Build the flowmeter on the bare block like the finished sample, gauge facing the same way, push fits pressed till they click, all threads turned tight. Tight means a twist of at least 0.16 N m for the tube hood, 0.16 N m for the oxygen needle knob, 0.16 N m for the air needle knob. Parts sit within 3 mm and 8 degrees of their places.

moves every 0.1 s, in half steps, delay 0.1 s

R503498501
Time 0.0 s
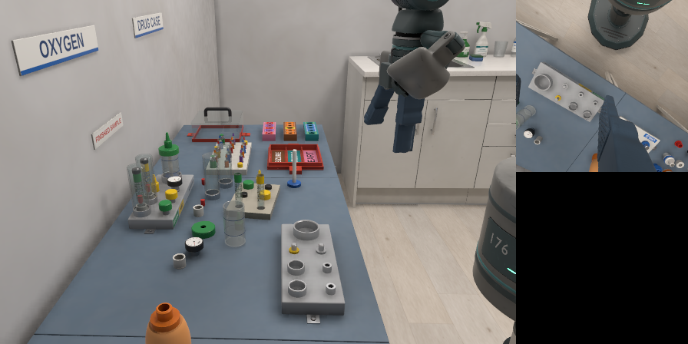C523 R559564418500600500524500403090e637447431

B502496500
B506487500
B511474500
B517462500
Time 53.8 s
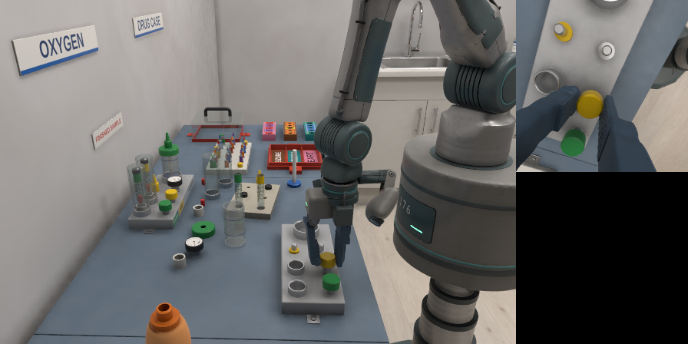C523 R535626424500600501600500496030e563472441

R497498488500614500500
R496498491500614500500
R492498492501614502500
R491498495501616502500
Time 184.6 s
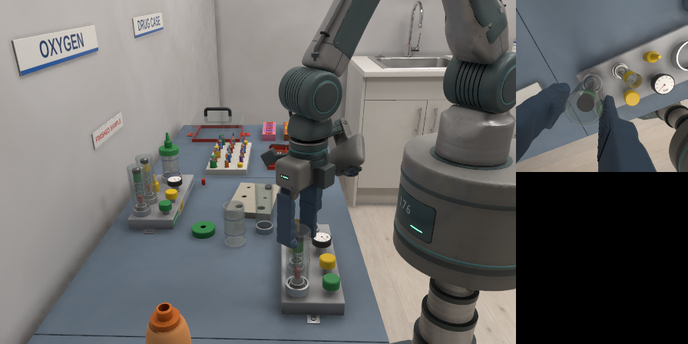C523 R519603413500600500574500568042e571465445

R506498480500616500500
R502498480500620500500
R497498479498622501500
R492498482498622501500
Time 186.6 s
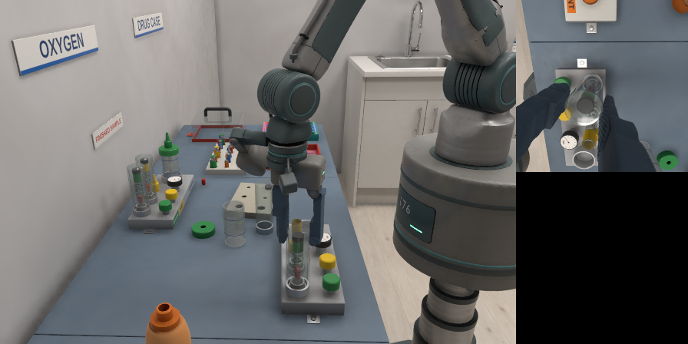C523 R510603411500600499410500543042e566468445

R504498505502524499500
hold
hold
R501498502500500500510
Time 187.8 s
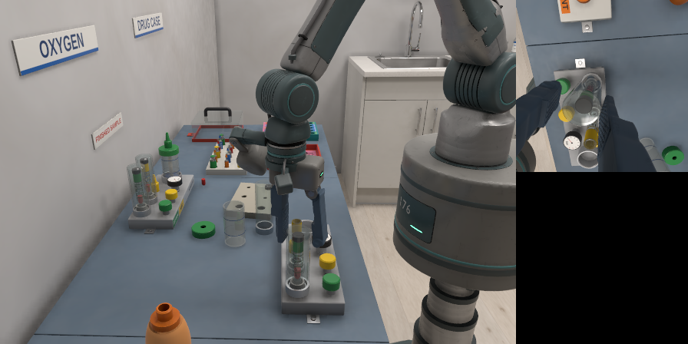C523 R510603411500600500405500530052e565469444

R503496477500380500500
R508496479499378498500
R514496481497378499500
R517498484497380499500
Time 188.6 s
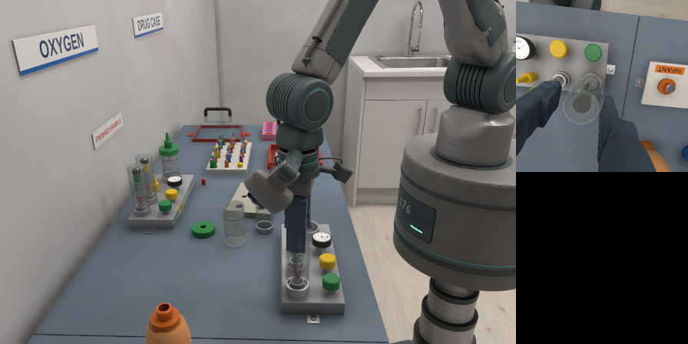C523 R514603403500600500487500401052e567469440

R526496508499378498500
R523498514499378498500
R521498519500380500500
R519498522500380500500
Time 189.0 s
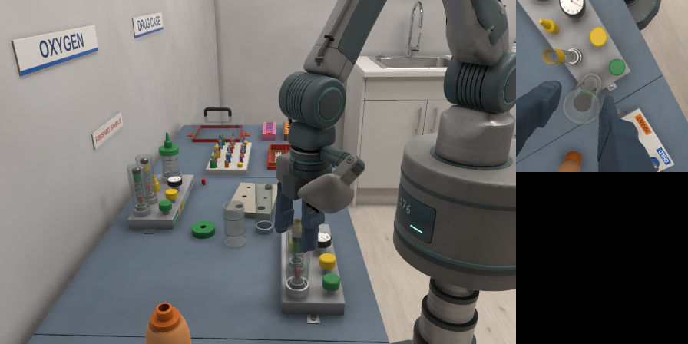C523 R519603404500600501568500427052e570467441

R511496526499380498500
R508498527499380498500
R500498526499380498500
R496498526500380500500
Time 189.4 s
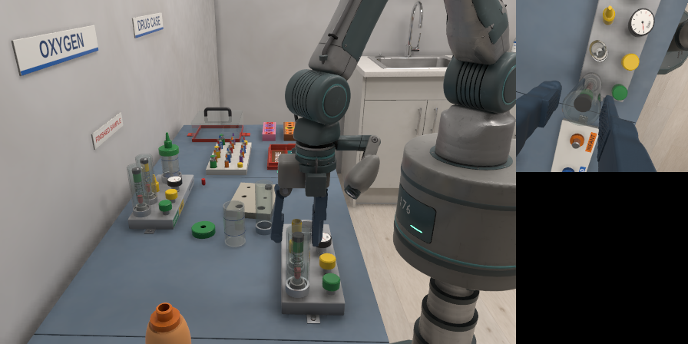C523 R521603409500600500600500505052e571465443

R489496520500386500500
R488496516500400500487
R491498508500438500500
R497498503500476500500
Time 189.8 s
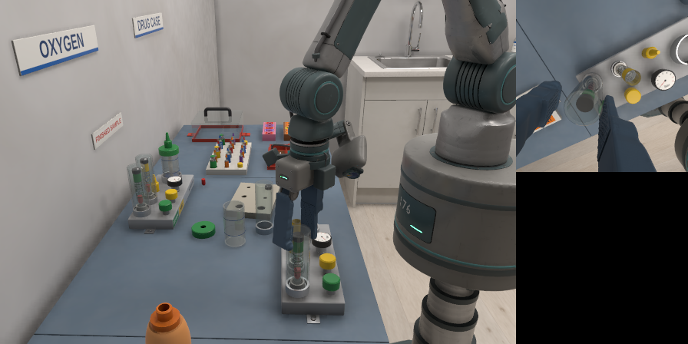C523 R519603413500600500568500573052e570465445

hold
R503498501500508500500
R507498495500542500500
R509498490500582500500
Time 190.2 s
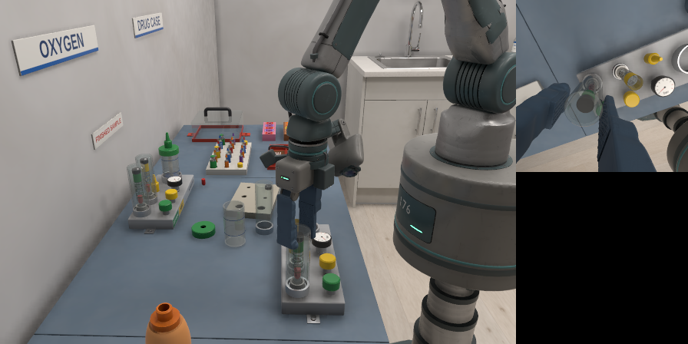C523 R519603413500600500569500573042e570465445

R508498483500608500500
R506498480500616500500
R502498480500620500500
R497498479500622500500
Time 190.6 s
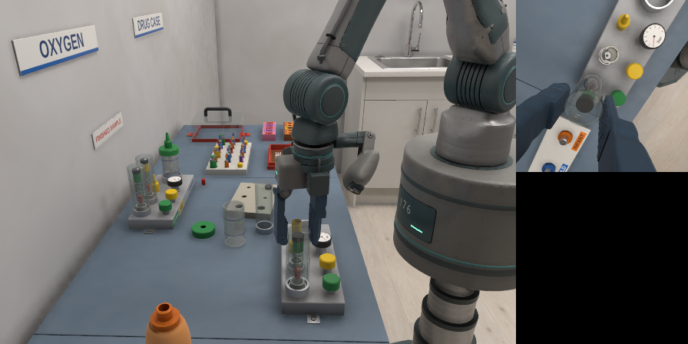C523 R521603409500600501600500504042e571465443

R492498482498622501500
R488498483498622501500
R484498488499622503500
R481498491499622503500
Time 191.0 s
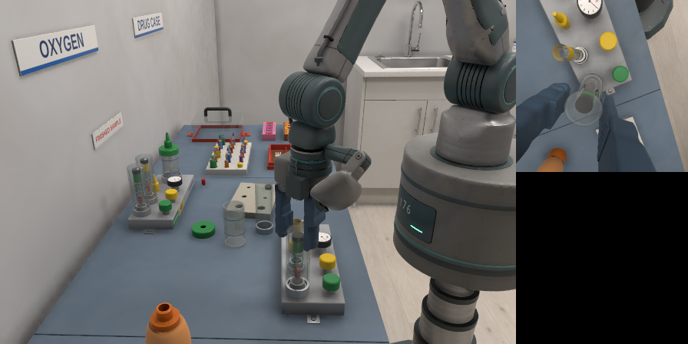C523 R519603405501600501566500425042e570467441

R479498496499622503500
R478498501501622502500
R478498505501620502500
R481498511502620504500
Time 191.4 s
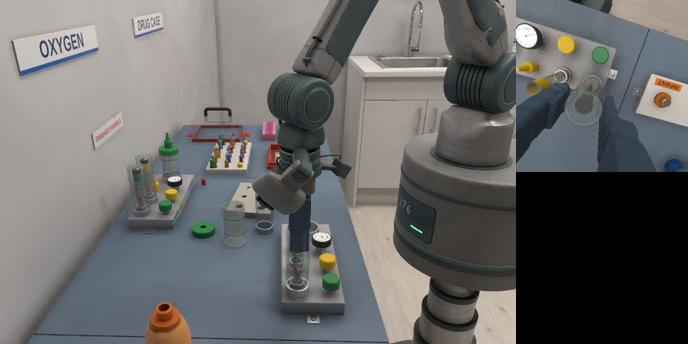C523 R515603404501600500484500401042e568469440

R482498514503622503500
R484498518503622501500
R490498522502622499500
R493498523502620499500
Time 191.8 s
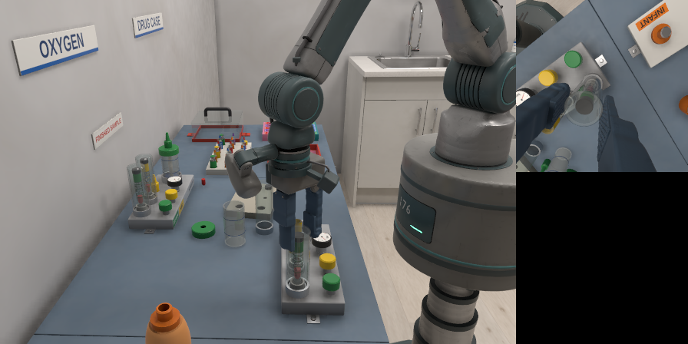C523 R511604406500600499414500450042e566469442

R500498524502620499500
R504498524502620499500
R508498523502614499500
R511498519502600499500
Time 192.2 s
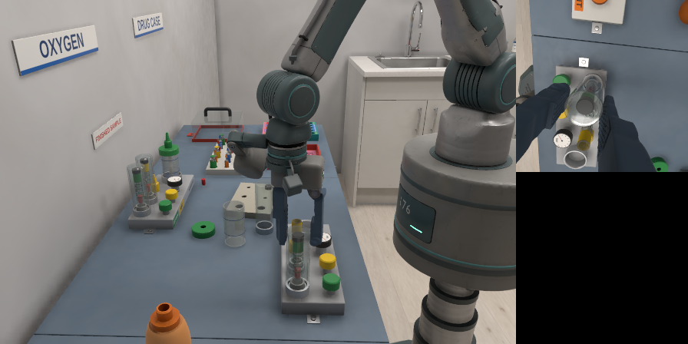C523 R510604411500600499406500534042e566469444

R507498512502562499500
R504498505502524499500
hold
hold
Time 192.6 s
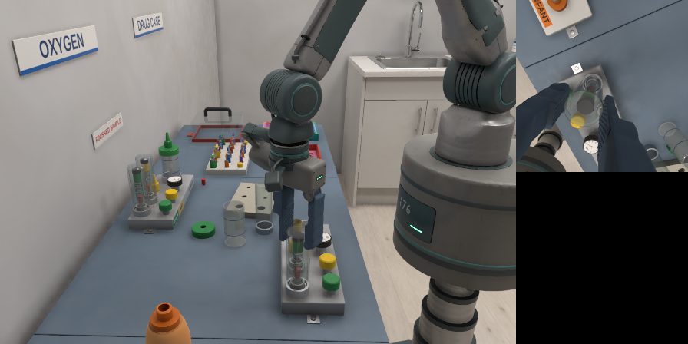C523 R511604412500600500425500566042e566468445

R503496501500500500510
hold
hold
hold
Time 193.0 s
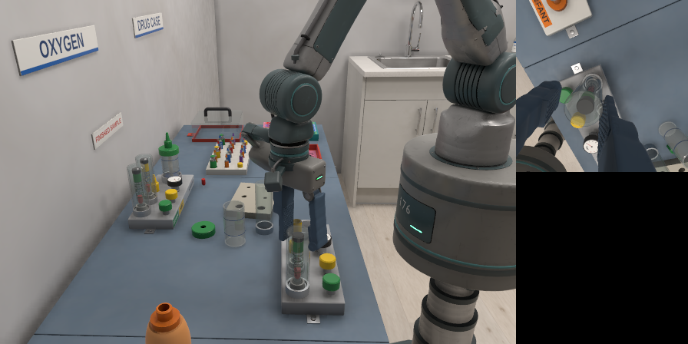C523 R511604412500600500425500566052e566468445

R500498500500494500500
R494498496500458500500
R489498490500418500500
R489498485500394500500
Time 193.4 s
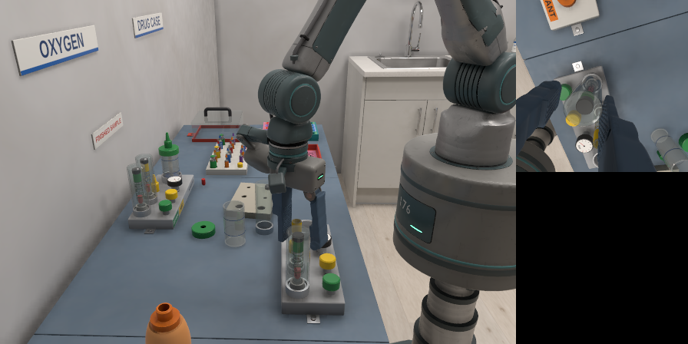C523 R510604412500600500413500550052e566468445

R496496480500388500500
R502496480500386500500
R508498479499386498500
R512498482499386498500
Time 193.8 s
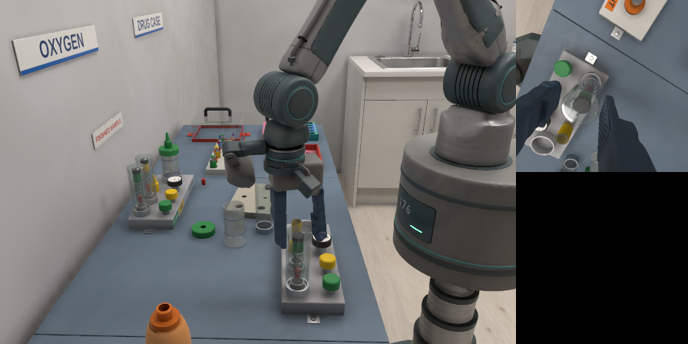C523 R509604407500600501404500471052e565470442

R514498483498386501500
R520496487498386501500
R524496490497386499500
R524498496499386498500
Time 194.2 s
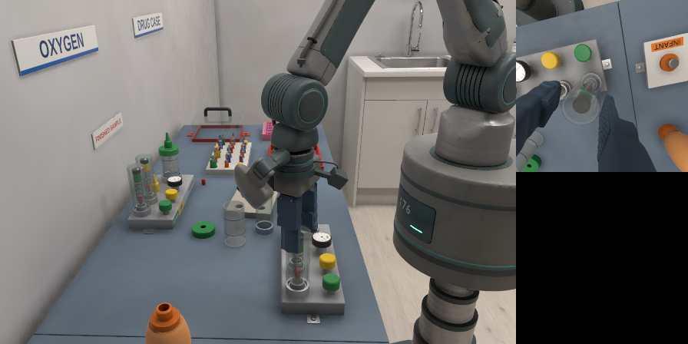C523 R513603403500600501457500410052e566470440

R524498500500386500500
R524496505498386501500
R524496509497386499500
R522498515499386498500
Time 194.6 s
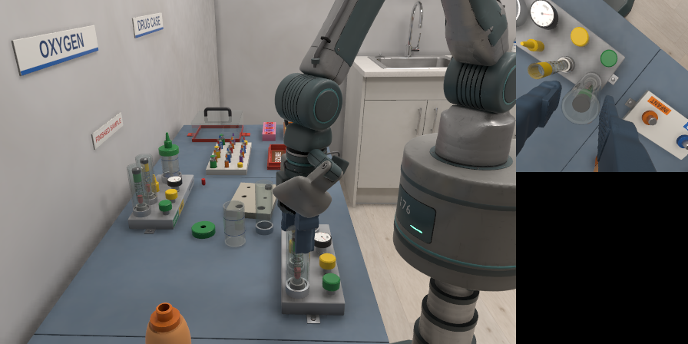C523 R517603403499600500537500407052e569468440

R519498518500386500500
R514498522500386500500
R511496526499386498500
R507498525499384498500
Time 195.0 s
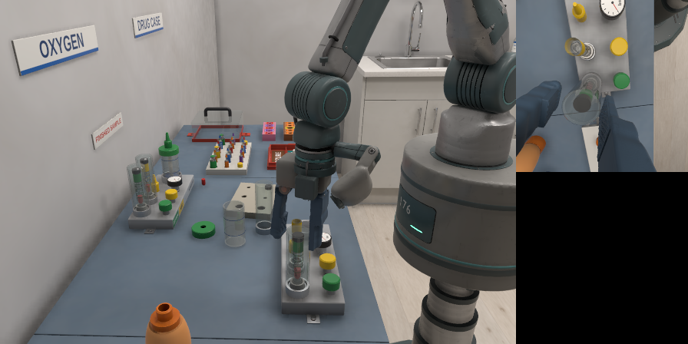C523 R521604407499600500594501465052e571466442

R502498525500384500500
R496498526500386500500
R491496524500388500500
R488496518500392500500
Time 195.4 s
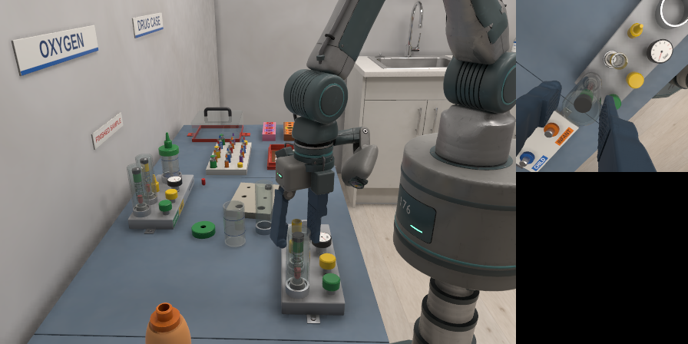C523 R520604412500600499589500545052e571465444

R485498511500404500486
R490498507500442500500
R497498503500478500500
hold
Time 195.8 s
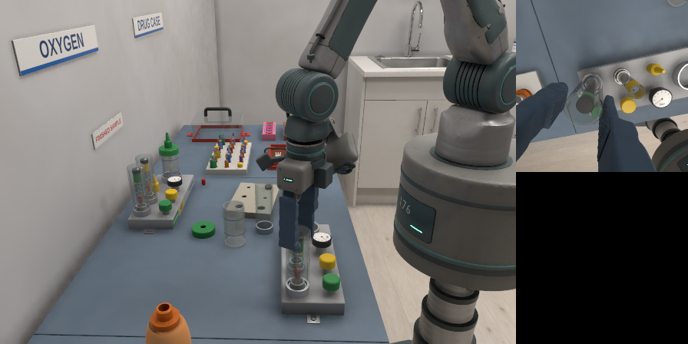C523 R518604414500600499552500586042e569465446

hold
hold
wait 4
R507496497501540502500
R513496490501582502500
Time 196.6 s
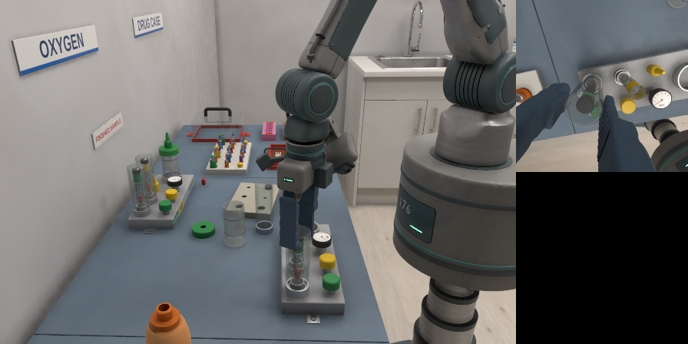C523 R518604413500600499554500584042e569465446

R513496485500604500500
R510496483500610500500
R506496480500614500500
R502496480498616501500
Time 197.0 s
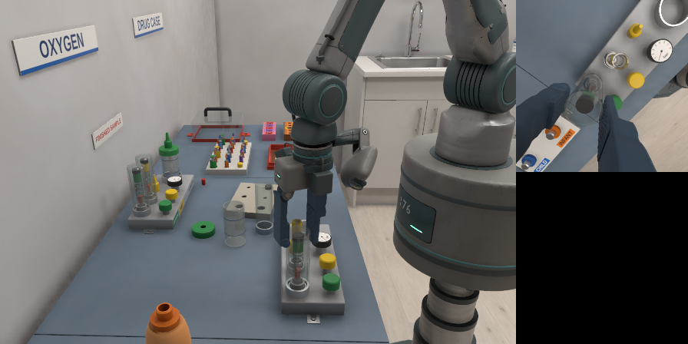C523 R520604410500600501597500524042e571465444

R497496479498616501500
R494496481498616501500
R488496483499616503500
R485498487499616503500
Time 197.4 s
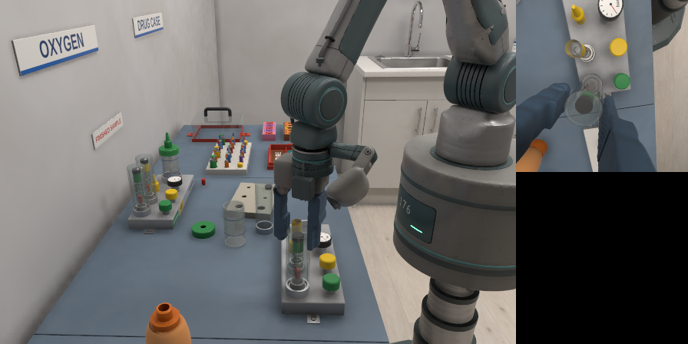C523 R520604406501600501583500444042e570467441

R483498490499616503500
R480498494499616503500
R480498498502616504500
R479498503502616504500
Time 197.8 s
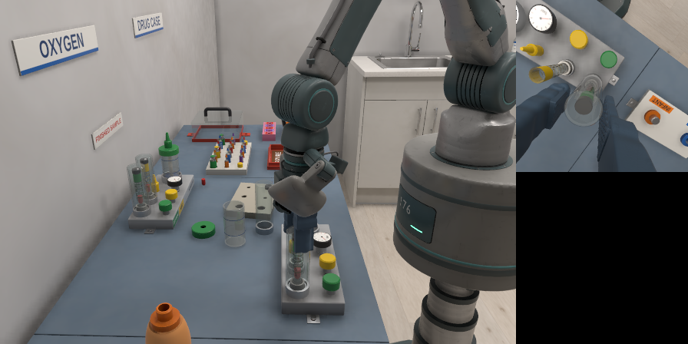C523 R516604404501600500513500401042e568468440

R480498509501616502500
R481496512501616502500
R486496517503616501500
R489496520503616501500
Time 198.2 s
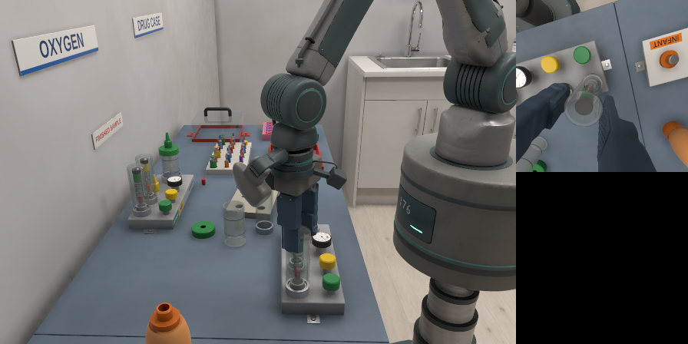C523 R512604405501600499434500425042e566470441

R493496523503616501500
R497498523503614501500
R501498522502602499500
R504498518502588499500
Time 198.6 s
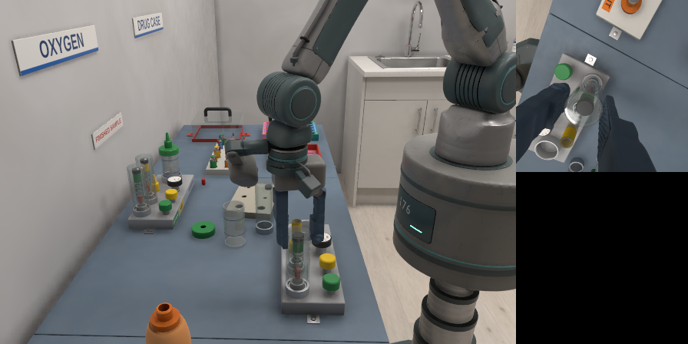C523 R510604408500600500400500496042e565469443

R507496516502572499500
R506496513502556499500
R507498510500542500500
R507498510500536500500
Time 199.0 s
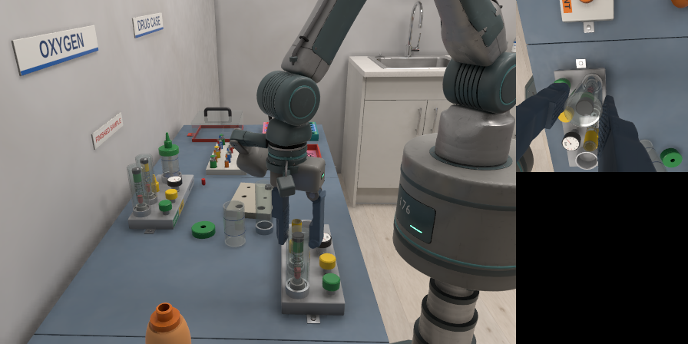C523 R510604411500600500409500541043e565469444

R506498508500522500506
hold
hold
hold
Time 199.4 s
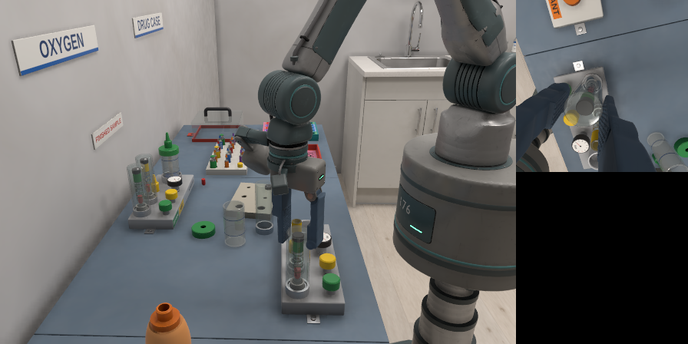C523 R511604411500600500414500552042e566468444

hold
R503498503500502500510
R503498503500502500509
hold
hold
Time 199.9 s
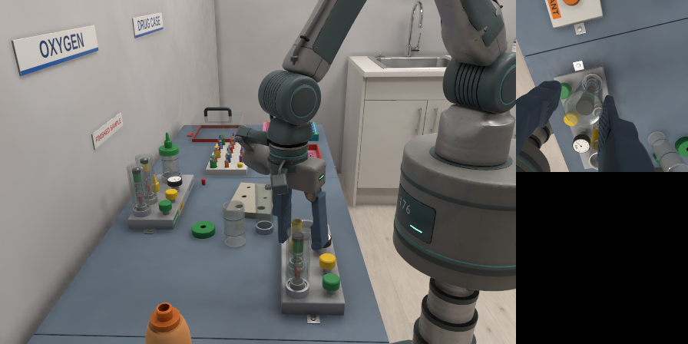C523 R511604412500600500415500553051e566468444

R503496503
R500494504
hold
hold
hold
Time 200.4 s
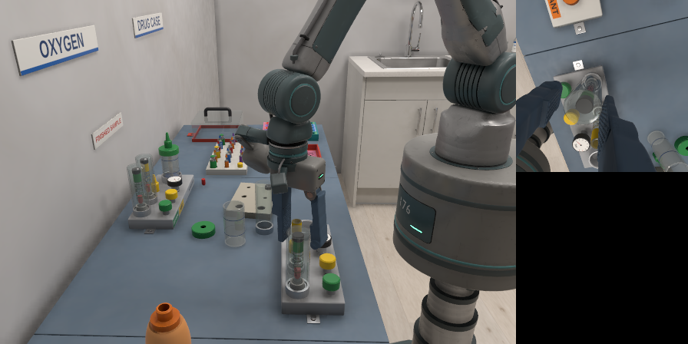C523 R510603412500600500415500553051e566468445

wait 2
R500470504500498500500
R497446512500494500500
R488442532500484500500
R480460555499472498500
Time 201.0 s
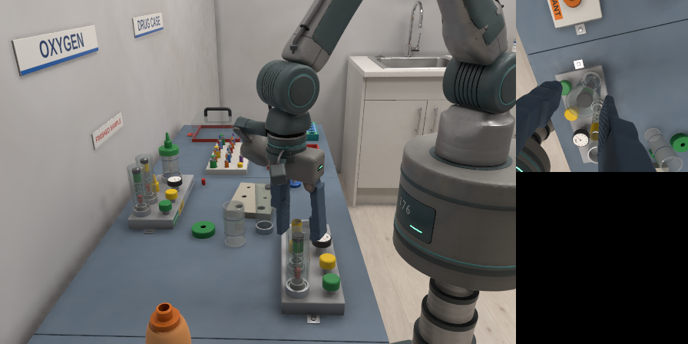C523 R510598413500600500414500551051e568466447

R468478577499460498500
R463492595500450500495
R461498605500444500500
R459500605500442500493
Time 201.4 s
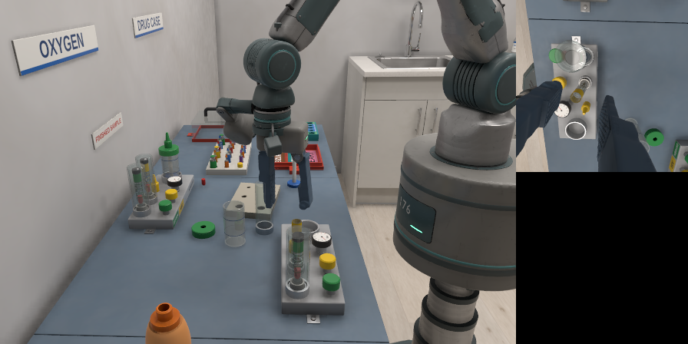C523 R504593427501600500403501526049e568463455

R459502605501442502500
R457502606501442502497
R459502605501444502500
R459504605501444502496
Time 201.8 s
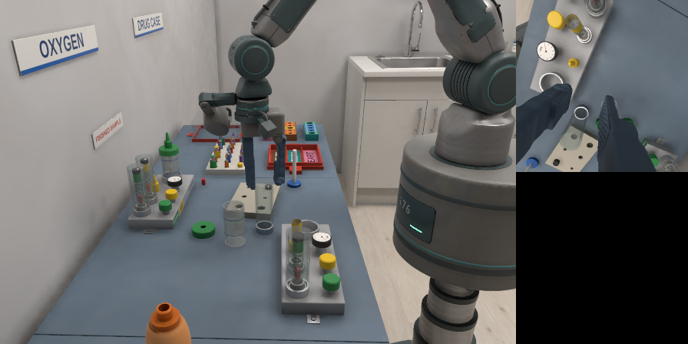C523 R495594449501600499401500484039e563464465

R459506605501442502500
R457506606503442501497
R458508604503444501500
R459510601500444500496
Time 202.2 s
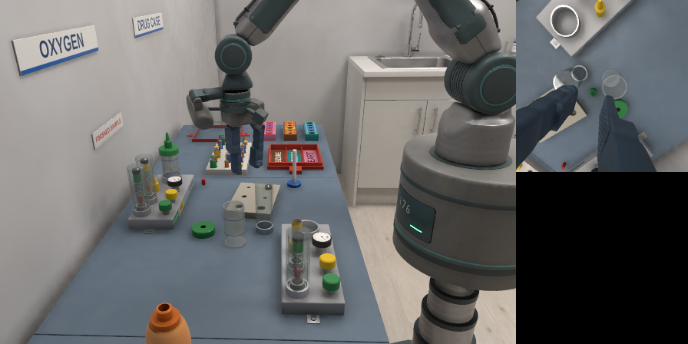C523 R485595472500600499416500446032e557468475

R459512601500442500500
R458514604501442502500
R458516604501444502500
R459518601501444502500
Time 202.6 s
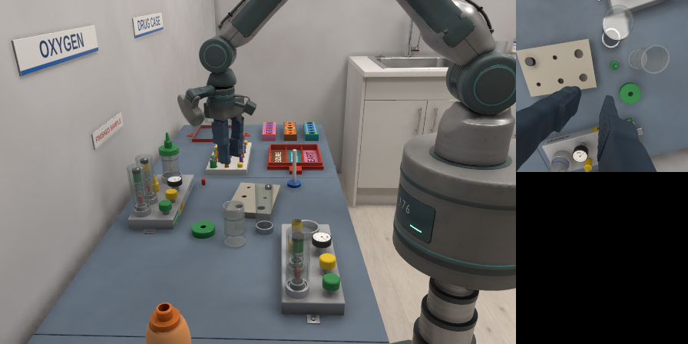C523 R476598493501600499445500417028e550474485

R461522600501444502500
R460526598501444502497
R462530597503446501500
R463536595503448501500
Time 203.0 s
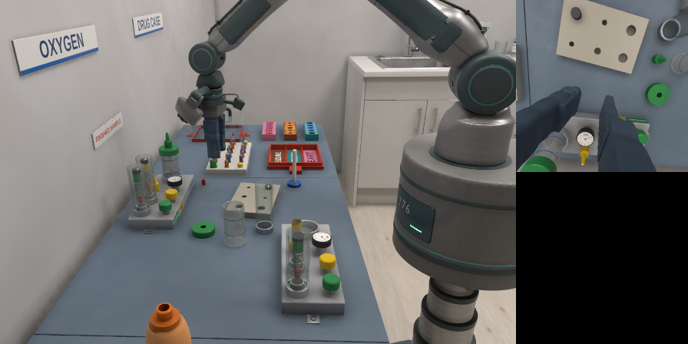C523 R467603515501600499482499402028e543484497

R463546590501450502500
R465558585501452502500
R470572572501458502500
R477578556501468502500
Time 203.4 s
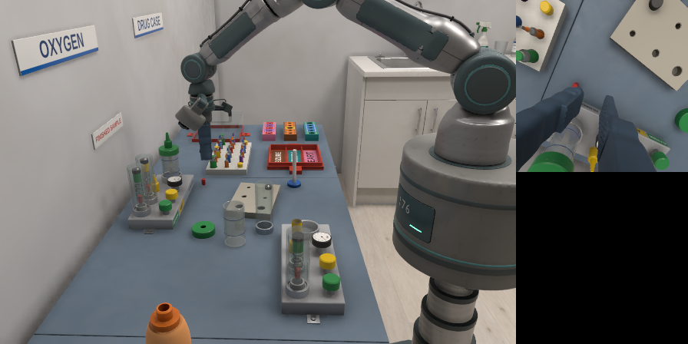C523 R459613535501600500519499402025e536500507

R487570534501480502500
R496554515
R500528500
R503506497501498502500
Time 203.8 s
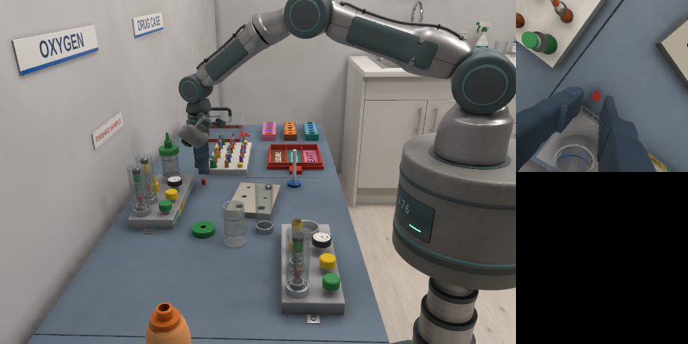C523 R455628544501600499535499406025e531514513

hold
hold
hold
hold
R502498495
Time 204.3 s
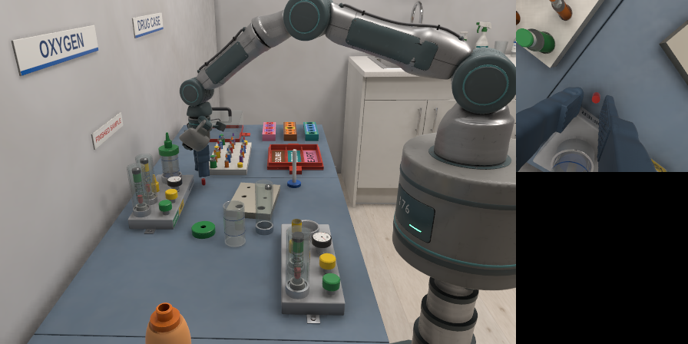C523 R456629543500600500536500407025e531515513

hold
hold
hold
R502514499502502499497
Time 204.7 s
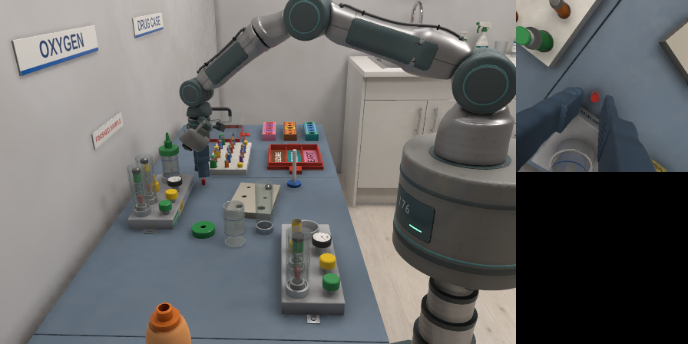C523 R455630543500600500536500407025e531515513

R500530500502502499495
R500538500
R501528502501500502496
R502516504
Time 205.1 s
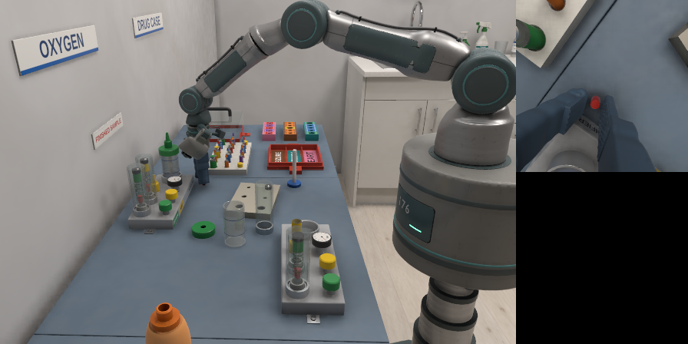C523 R455636543501600500535500406017e530519513

R502502504
hold
hold
R502498499500500500493
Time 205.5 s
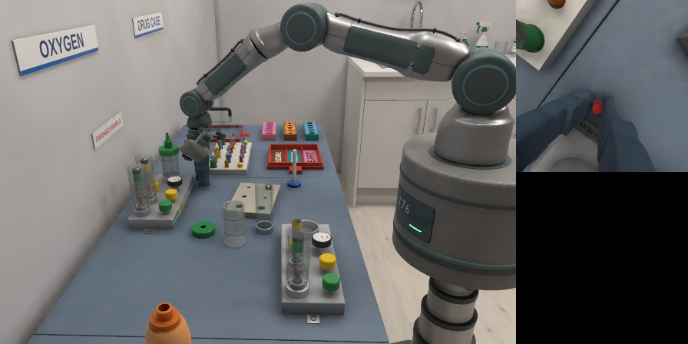C523 R455637544500600501535501406016e529521514

hold
hold
hold
R505466496
R509432490
